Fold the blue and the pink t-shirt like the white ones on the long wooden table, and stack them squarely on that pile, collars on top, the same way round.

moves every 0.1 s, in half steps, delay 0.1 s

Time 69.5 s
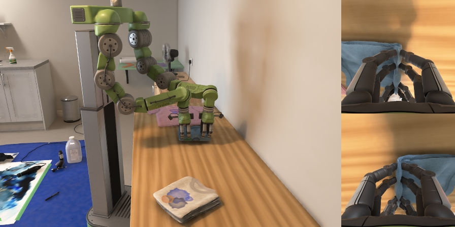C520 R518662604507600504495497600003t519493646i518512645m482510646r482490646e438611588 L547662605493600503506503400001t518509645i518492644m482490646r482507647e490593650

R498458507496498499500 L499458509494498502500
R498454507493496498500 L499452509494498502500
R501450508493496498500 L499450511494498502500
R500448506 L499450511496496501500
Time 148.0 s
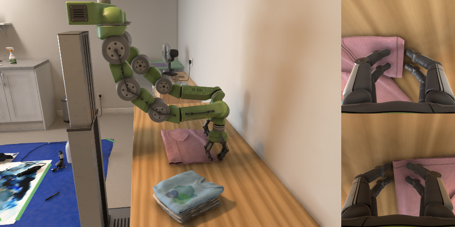C520 R554673556495600500401495489033t518476646i518525647m482525647r482476646e481603540 L560673626496600502590505458033t519524647i518475647m482475646r482525646e487595627

R488506499500500500500t500505500i500495500m500495500r500505500 L490502503500500498500t500495500m500504500
R484506497500500498500t500506500i500495500m500495500r500506500 L488502505t500495500i500505500m500504500r500495500
R482506497t500506500i500495500m500495500r500506500 L486502505500500498500t500495500i500505500m500504500r500495500
R484506497t500506500i500495500m500495500r500505500 L486502505t500495500i500505500m500504500
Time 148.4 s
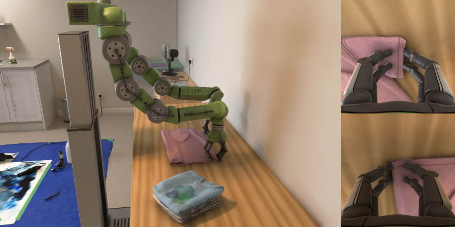C520 R552673556497600500401497489019t518482647i518517646m482518646r482482647e479605539 L559673627497600502591503458020t519518647i518482646m482481646r482519646e484598627

R486506499500500500500t500506499i500496500m500495500r500506499 L488502505498500498500t500495500i500504500m500504500r500495500
R486506499500500498500t500506499i500496500m500496500r500506499 L490502503t500495500i500504500m500503500r500496500
R486506497t500506500i500496501m500496501 L490502503t500495500i500504501m500503501r500495500
Ri500497501m500496501r500505500 Lt500495500m500503501r500495500
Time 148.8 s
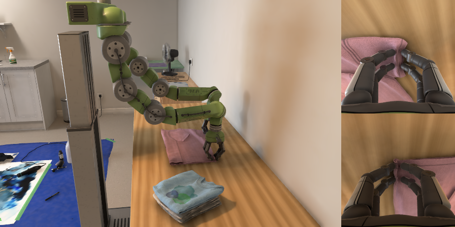C520 R550673556498600500401498489005t518490647i518510646m482511646r482488646e476606539 L557673627498600501591502458008t519512647i518488646m482486646r482513647e482600628

Rt500504500i500497501m500497501r500504500 Lt500495500i500504501m500503501r500495500
Rt500506500i500496501m500496501r500504501 Lt500494500i500505500m500504500r500495500
Ri500496500m500495500r500505500 Lt500494500i500505500m500505500r500495500
Rt500506500i500495500m500494500r500506500 Lt500494499i500506500m500505500r500495500
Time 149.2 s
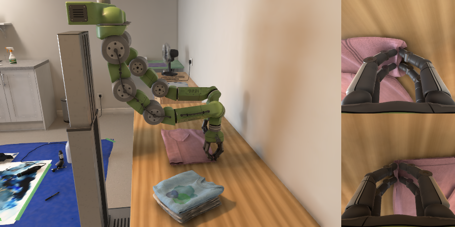C520 R550672556498600500401498489001t518492648i518509647m482508647r482490647e476606539 L557672627498600501591502458001t519508648i518490647m482490646r482509647e482600628

Rt500508498i500499499m500493499r500507499 Lt500493499i500501500m500505500r500495500
Rt500503498i500499499m500498499r500507499 Lt500497499i500501499m500506500r500494500
Rt500505498i500495498m500495498r500505498 Lm500507499r500493499
Rt500514493i500481491m500481490r500519490 Lt500495498i500505498m500505498r500495498
Rt500523488i500469483m500468482r500530482 Lt500485493i500519492m500518491r500481490
R496506500t500527483i500463476m500462475r500537475 L496502502500500498500t500477487i500531483m500530481r500469480
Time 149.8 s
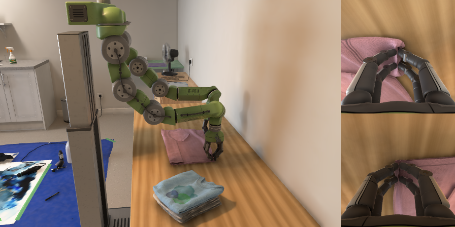C520 R550672556498600500401498489000t518495648i518510647m482508647r482493647e476606539 L557672627498600501591502458000t519505648i518489647m482491648r482507648e482600628

R494498500500500498500 L494490502498500498500t500473483i500537476m500537475r500463474
R494490498i500463477 L494476500498498496500
R494484498498502498500 L492466499m500536476
R492480499 L486462499500496498500i500537477r500464475
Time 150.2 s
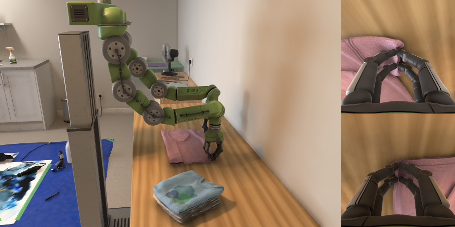C520 R550671555499600500401499489000t518495647i518509647m482508647r482493647e475606539 L557669627500600500591500458000t519505647i518490647m482491647r482507648e479602628

R490482499500500498500 L482462499500494500500
R490480499 L480460499500492502500
R488480497 L476460498500488502500
R486480499 L472462496500486500500
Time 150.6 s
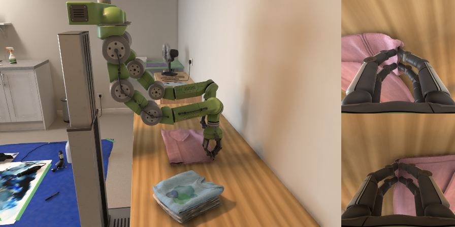C520 R548667555500600500401500489000t518495647i518509647m482508647r482493647e472606538 L553661627500600500593500464000t519505647i518490647m482491647r482507648e475604628

R484480499 L466464496500484500500
R482482499 L462466495500482500500
R478484498500500496500 L456468495500478496500
R476486496501500490500 L454472495501478492500
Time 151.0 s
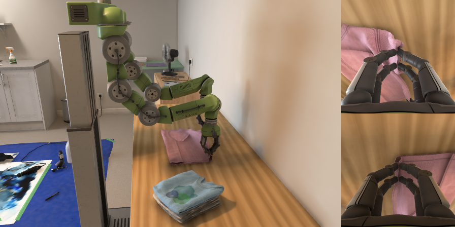C520 R545663555501600500401501489000t518495647i518509647m482508647r482493647e469607538 L545654626502600500597498476000t518505647i518490647m482491647r482507648e468607628

R474486496501500486500 L450476495501476490500
R472488496501500484500 L448480494499474488500
R472492496501500484500 L448486494499474486500
R470494498503500484500 L446490494499472486500
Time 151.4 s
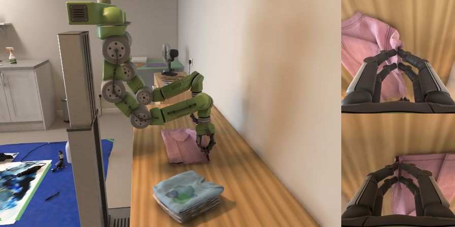C520 R540661554512599501401512489000t518495647i518509647m482508647r482493647e458610535 L536649625511599501599489494000t518505647i518490647m482491647r482507648e456612628

R470494498503500484500 L446492494497472484500
R470496496501500484500 L446496494497472484500
R472498498501500484500 L448500494497474486500
R472502498501500484500 L450504495495474486500
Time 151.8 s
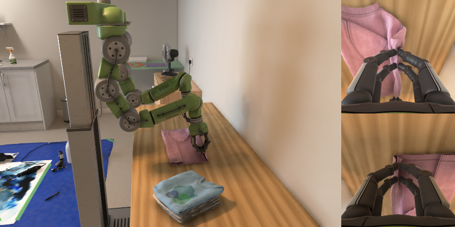C520 R535660554523597502403524489000t518495647i518509647m482508647r482492648e446612533 L525648624522597503596478514000t518505648i518490647m482491647r482507648e440616628

R474504496503500484500 L452506495495474486500
R474504496503500484500 L452510495495474486500
R472506496501500484500 L452514495493476485500
R472508498501500484500 L454518495493476485500
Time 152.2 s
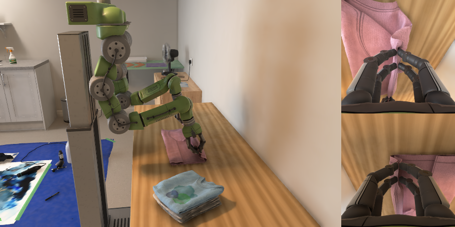C520 R529661553535593504407536490000t518495647i518509647m482508647r482492648e435613529 L515651623533594504588468534000t518505648i518490647m482491647r482507648e424618629

R474510498501500482500r500537475 L454520495493476483500
R476512496503500482500 L458522495493478483500
R476512496503500482500 L462526495493480483500
R478514498501500482500 L466528496493482483500
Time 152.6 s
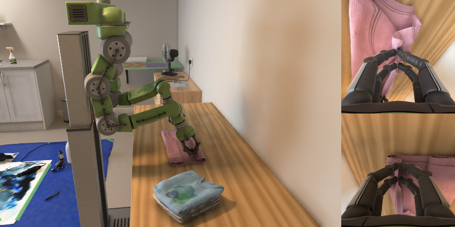C520 R524664553547588505412547490000t518495647i518509647m482508647r482492648e424613526 L507656622543590506578460549000t518505648i518490647m482491647r482507648e408616633

R482516499501500482500 L468532496493484483500
R484516499503500484500 L474532498493486483500
R486516497503500486500 L480532499493488485500
R488518497501500490500 L484530497495492490500
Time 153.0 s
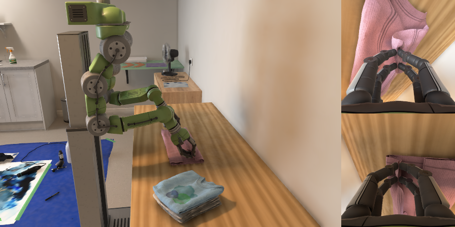C520 R522666552555583506417555491000t518495647i518509647m482508647r482492648e415611522 L503661621551586506569455557000t518505648i518490647m482491647r482507648e397612638

R492516499 L488530499496494494500
R496516500 L492528499498496498500
R498514500 L496526500
R500512500 L500522500
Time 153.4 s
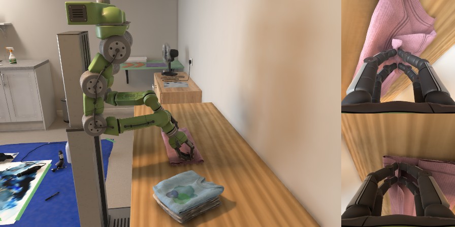C520 R521670552557582506418557491000t518495647i518509647m482508647r482492648e414611521 L501667621553585506566454560000t518505648i518490647m482491647r482507648e394611639

hold
hold
hold
hold
hold
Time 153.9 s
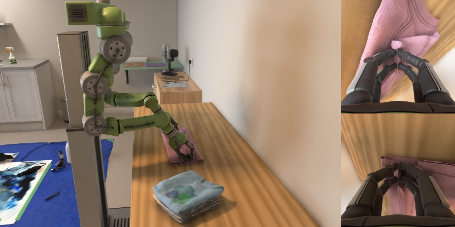C520 R521670552557582506418557491000t518495647i518509647m482508647r482492648e414611521 L501669621553585506566454559000t518505648i518490647m482491647r482507648e394611639

L502502500
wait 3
R498500500
hold
R498500500 L498500500
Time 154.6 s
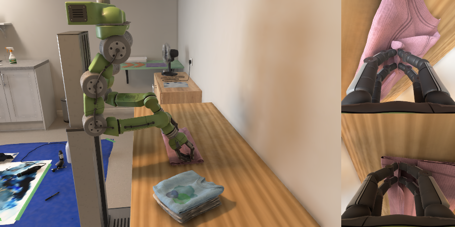C520 R521671552557582506418557491000t518495647i518509647m482508647r482492648e414611521 L501669621553585506566454559000t518505648i518490647m482491647r482507648e394611639

R492500499 L494500500
R486500499 L492500499
hold
L496500500
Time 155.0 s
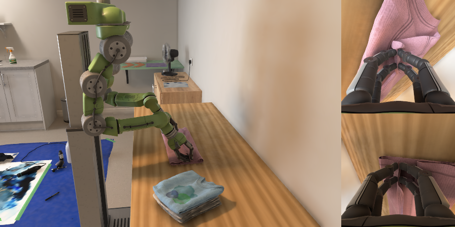C520 R519671552557582506418557491000t518495647i518509647m482508647r482492648e412610520 L500669621553585506566454559000t518505648i518490647m482491647r482507648e394611640

R500498500
hold
hold
Rt500526484i500465478m500464477r500536476 Lt501474484i500536478m500535478r500465476
R498498500t500514490i500477487m500477486r500524485 L498498500t501485490i500524486m500523486r500477485
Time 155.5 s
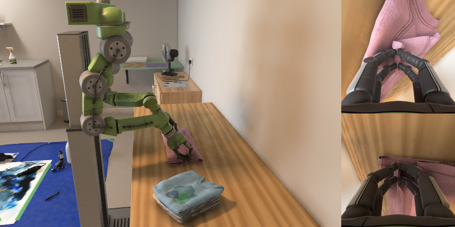C520 R519670552557582506418557491000t518495647i518509647m482508647r482492648e412610520 L500669621553585506566454559000t518505648i518490647m482491647r482507648e393611640

R496496500t500494498i500499497m500500497r500500496 L496496500t501506497i500502496m500500496r500501495
R496496500t500482499i500514500m500516500r500485499 L496496500t501518499i500487500m500485500r500516499
R496496500t500481500i500518501m500519501r500482500 L496496500t500520500i500483501m500482501r500519500
Rt500484501i500518502m500518502r500483501 L496496500t500516501i500483502m500483502r500518502
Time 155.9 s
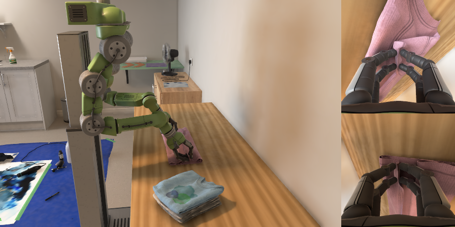C520 R518670552557582506418557491028t518477646i518521646m482521647r482479647e412610520 L499668621553585506566454559028t518523646i518479646m482479646r482521646e393610640

R498498498t500494500i500508500m500508500r500492500 L496496498t500505500i500492500m500492500r500508500
R498498498t500499500i500502500r500498500 L498496498i500498500m500498500r500502500
R496498500t500501500 L498496500r500499500
R496496500t500501500r500501500 L496496500t500497499i500504499m500505499r500495499
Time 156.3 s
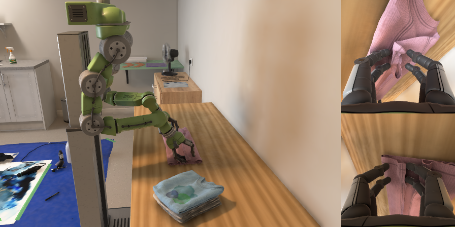C520 R518669552557582506418557491035t518474647i518525646m482525646r482474647e411610519 L499667621553585506566454559034t519525646i518475646m482474647r482525646e392610641

R496496500 L496496500t500493498i500511497m500511497r500489497
R498496500m500500501 L496496500t500500501i500500501m500500501r500501500
Lt500502501m500497501r500504501
Rm500499500 Li500494502r500506502
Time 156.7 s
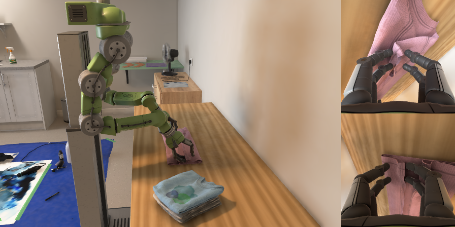C520 R517669552557582506418557491034t518475647i518525646m482526647r482475647e411610519 L498667621553585506566454559029t519523646i518478646m482478646r482522646e392610641

hold
hold
R498494500 L496496500m500499500
R498490500 L492492501
R500486500 L490488501
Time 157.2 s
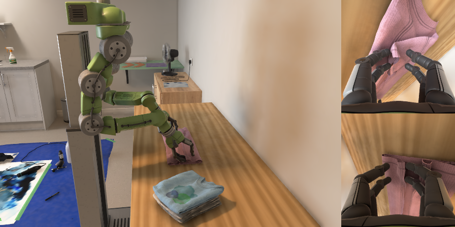C520 R517667552557582506418557491034t518475647i518525646m482524647r482475647e411610519 L497666621553585506566454559033t519524646i518475647m482475647r482525647e391609641

R500482500 L490484501
R500478500 L490482501
R500474500502502502500 L490480501500502502500
R500472500503508510500 L492476499503508510500
